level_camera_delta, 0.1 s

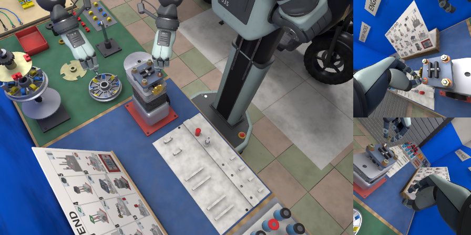R -228 587 493, 1 100 0, 60 0 -80, 10, tips 12 23 104, 13 56 105, 6 36 62, -9 34 55. L -28 593 503, 0 100 0, 16 0 99, 3, tips 14 -29 104, 14 -49 105, 6 -38 52, -9 -36 47. Base. Camera 880, 3 88 48, 100 -4 0

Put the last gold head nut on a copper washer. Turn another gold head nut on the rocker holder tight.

R500500500500500500499t500500500i500500500m500500499r500500500 L500508501498501502497t501488496i502510496m500500500r500500500
